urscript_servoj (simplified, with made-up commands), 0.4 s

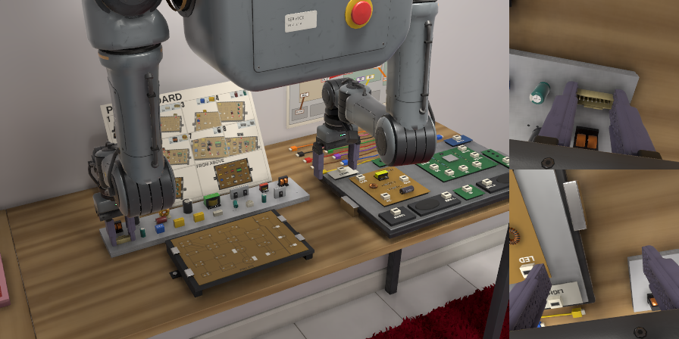R joints -15 -4 16 103 -9 -87 -7, 330 -320 92, 0 0 -100, 0 100 0, 94. L joints -2 0 -2 77 -2 -75 4, 405 232 15, 1 0 -100, 0 100 0, 35. Torso joints 657. Base. Camera -787 451 840, 79 -38 -49, -45 -89 -2
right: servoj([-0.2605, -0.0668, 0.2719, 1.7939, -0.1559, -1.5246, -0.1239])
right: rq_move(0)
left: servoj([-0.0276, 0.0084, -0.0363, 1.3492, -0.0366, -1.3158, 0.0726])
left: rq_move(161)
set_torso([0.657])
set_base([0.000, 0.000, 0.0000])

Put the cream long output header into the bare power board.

right: servoj([-0.2605, -0.0669, 0.2729, 1.7949, -0.1563, -1.5256, -0.1245])
left: servoj([-0.0344, 0.0416, -0.0470, 1.3842, -0.1772, -1.3395, 0.2205])
left: rq_move(255)
